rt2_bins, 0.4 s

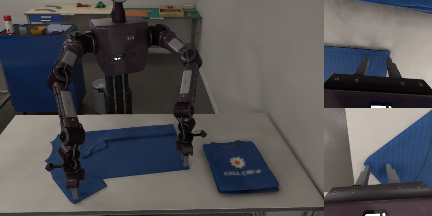R 606 -365 830, 0 0 -100, -98 21 0, 42. L 590 151 831, 0 0 -100, 98 -22 0, 44. Base. Camera 1554 -364 1753, -80 33 -50, 37 93 1

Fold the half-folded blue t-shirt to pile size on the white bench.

0 126 128 128 128 128 128 158 128 130 128 128 128 128 154 128 128 128
